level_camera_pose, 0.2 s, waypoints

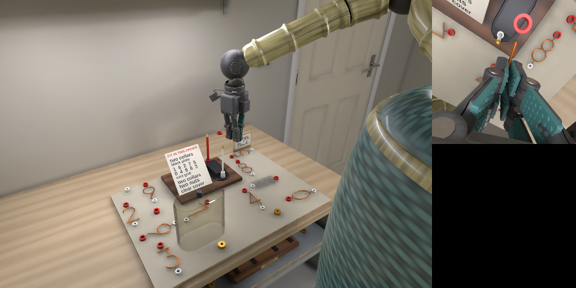R 52 437 847, 0 100 -1, 66 1 75, 3. Base. Camera 648, -1 49 87, 100 2 0
R513609462500600499566501575003 B500500500

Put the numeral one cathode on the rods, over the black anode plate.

R505612469500600500580500559000
